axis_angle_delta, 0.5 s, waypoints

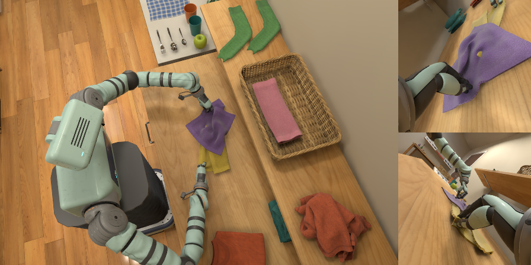R 430 -47 822, 24 53 -81, 33 74 59, 0, tips 11 33 105, 19 44 106, 1 44 106. L 541 233 813, 4 -6 -100, -57 82 -8, 0, tips 12 -44 101, 18 -38 104, 4 -38 104. Base. Camera 358 -400 2130, 8 37 -93, 96 -29 -4

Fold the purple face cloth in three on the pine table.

right position: -0.5 -0.8 -0.1; rotation: -0.68 0.72 -0.12 0.2; thumb: 0.7 4.1 -2.6; index: -0.4 -2.9 -1.7; middle: 0.3 -1.5 -0.9
left position: 0.0 0.2 -1.3; rotation: 0.22 0.97 -0.09 0.5; thumb: 0.6 -2.8 -1.9; index: -0.3 2.3 -1.4; middle: 0.1 1.3 -0.7
base: 0.0 0.0 0.0
